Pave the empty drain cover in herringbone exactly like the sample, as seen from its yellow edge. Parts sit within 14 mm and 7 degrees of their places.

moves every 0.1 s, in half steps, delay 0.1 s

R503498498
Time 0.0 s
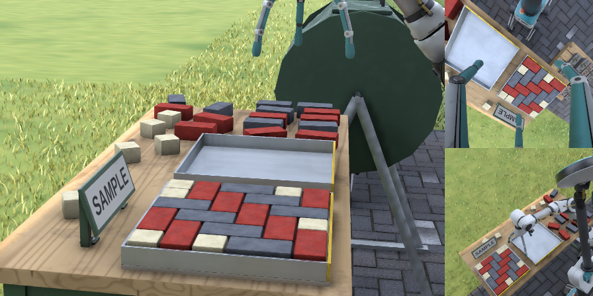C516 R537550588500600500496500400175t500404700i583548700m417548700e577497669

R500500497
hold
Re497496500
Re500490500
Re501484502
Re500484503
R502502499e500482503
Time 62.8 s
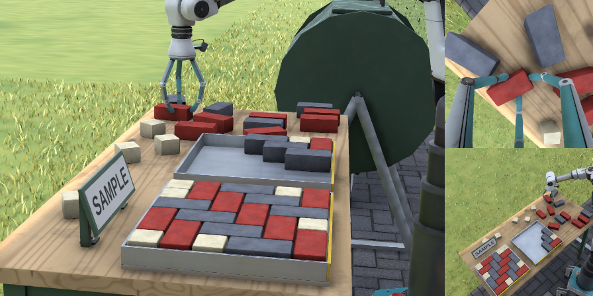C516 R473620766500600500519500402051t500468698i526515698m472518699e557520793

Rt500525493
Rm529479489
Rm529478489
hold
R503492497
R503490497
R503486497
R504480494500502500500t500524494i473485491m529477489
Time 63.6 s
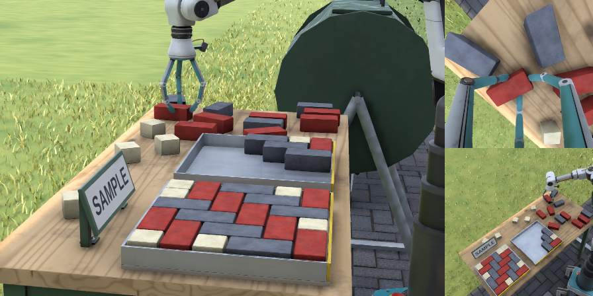C516 R473620766500600500519500402050t500468698i525515698m472518699e557520794

R509474479501512502500
R516466459501522502500
R527454431501532502500e497480497
R534442407501540502500e499474496
R540434389501542502500i475485492m530476488e491468488
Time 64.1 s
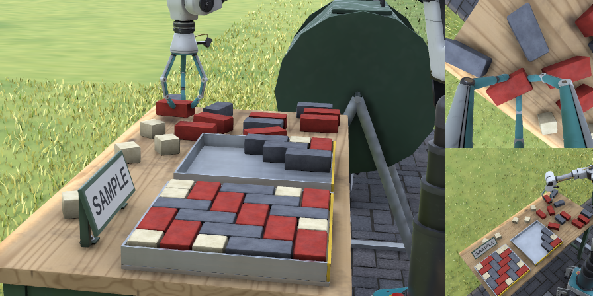C516 R476614757500600500502500400050t500468698i524515698m471517699e557516794

R543434382501544502500
R545442381501544502500
R545454381500544500500
R543466380500544500500i477486492e471482466
R543474380500544500500e469482459
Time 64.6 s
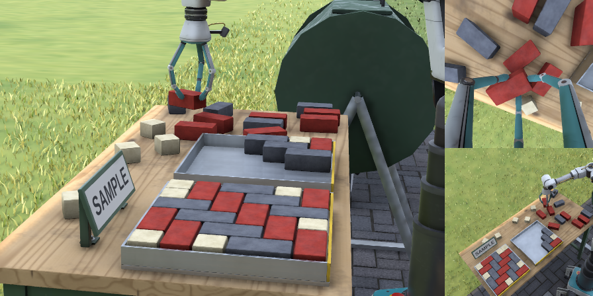C516 R484603732499600501471501404049t500468698i523514698m471517699e554511789

R543484380501544502500e464486454
R544490379501544502500i480488493m530475487e464486448
R545494381501544502500
R543494382500546500500
R543494382500546500500
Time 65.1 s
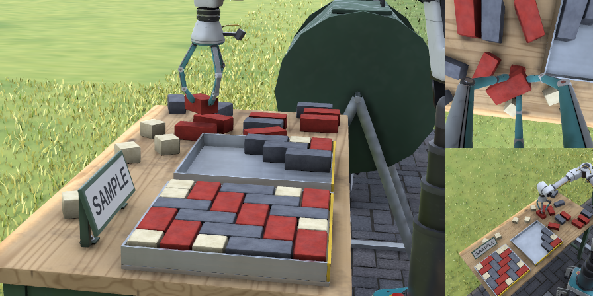C516 R493602707499600502442501419048t500468698i522513698m471517699e546508778

R543496382500544500500e460494426
R544496379503544501500e461490419
R543494382503544501500t499525493i481489494m530474487e462492416
R542496384501544502500e467494416
R538498395500544500500e472498425
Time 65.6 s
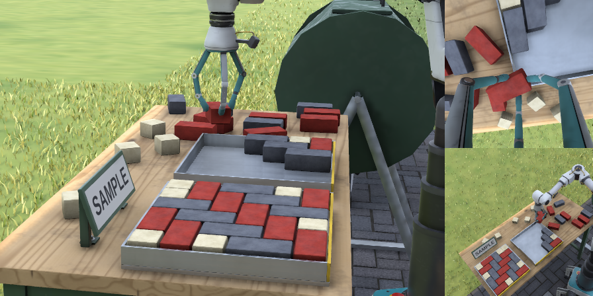C516 R502602682500600503418502442048t500468698i522513698m471516699e538506761

R534504411500540500500e478498433
R526508431500536500500t499524493i482489494m529474487
R517510457500526500500
R510508477500516500500
R504504490t499525494i484490495m530474487
